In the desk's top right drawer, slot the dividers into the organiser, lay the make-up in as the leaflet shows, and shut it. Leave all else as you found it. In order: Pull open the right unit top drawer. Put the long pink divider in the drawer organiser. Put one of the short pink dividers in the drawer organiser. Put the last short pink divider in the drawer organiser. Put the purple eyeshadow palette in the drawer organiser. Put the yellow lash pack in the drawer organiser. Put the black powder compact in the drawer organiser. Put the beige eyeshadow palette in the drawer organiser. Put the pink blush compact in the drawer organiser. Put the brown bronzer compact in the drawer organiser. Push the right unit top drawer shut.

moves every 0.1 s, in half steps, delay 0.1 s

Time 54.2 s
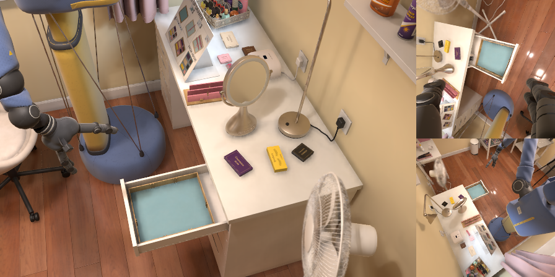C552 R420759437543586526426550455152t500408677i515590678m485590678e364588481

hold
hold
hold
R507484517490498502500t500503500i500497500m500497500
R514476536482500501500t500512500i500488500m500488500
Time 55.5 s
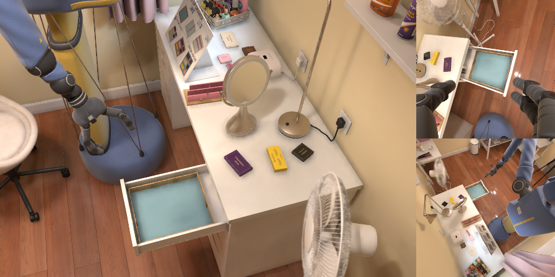C552 R431780466546588489420537453108t500430677i515561678m485561678e362595478

R536564585486506498500t500508499i500488500m500488500
R538562587486504498500t500509500i500488500m500488500e540614445
R542562586488502500500t500510500i500488500m500488500e550618447
R544560586490500502500t500510500i500488500m500488500e567618451
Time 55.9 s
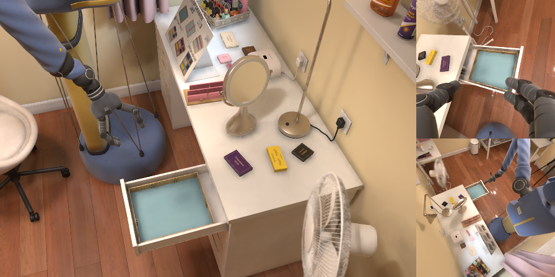C552 R439794484547585477418533453084t500440676i515547678m485547678e368616467

R546554582490496502500t500510500i500488500m500488500e580612457
R548550583492494501500t500512500i500488500m500488500
R549548581494494501500t500512500i500488500m500488500
R551546579494492503500t500512500i500488500m500488500
